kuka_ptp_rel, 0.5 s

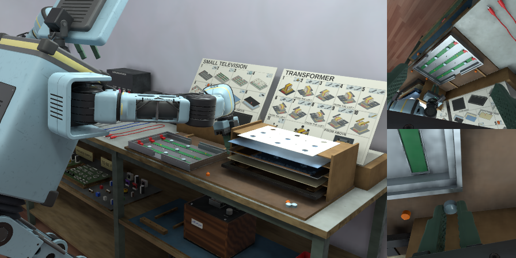R joints 116 41 -89 74 73 -94 116, 625 -359 850, 4 -27 -96, 99 13 0, 16. L joints 145 59 -64 120 126 -93 16, 368 190 1174, 17 -45 -88, 86 50 -9, 110. Torso joints 357. Base. Camera -547 -1266 1353, 70 66 -28, 69 -72 3

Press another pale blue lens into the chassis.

R: PTP_REL {A1 3.61, A2 -5.02, A3 0.86, A4 9.78, A5 3.92, A6 -6.73, A7 11.45}
R: GRIP(8.8)
